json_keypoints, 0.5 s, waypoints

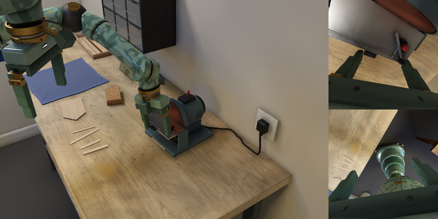R 409 39 425, 0 0 -100, 0 -100 0, 110. L 545 370 106, 17 -7 -98, 89 -42 18, 80. Camera 771 -436 764, -20 80 -57, 97 23 -2
{"right": {"points": [409.5, 39.2, 545.5, 409.4, 104.2, 425.5, 409.4, -25.8, 425.5]}, "left": {"points": [525.0, 379.2, 224.3, 589.7, 349.7, 115.4, 500.5, 391.3, 97.1]}}

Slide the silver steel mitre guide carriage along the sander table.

{"right": {"points": [410.0, 38.6, 545.3, 409.8, 103.6, 425.4, 409.8, -26.4, 425.3]}, "left": {"points": [519.8, 382.0, 225.2, 581.9, 355.8, 116.9, 503.9, 389.3, 98.8]}}
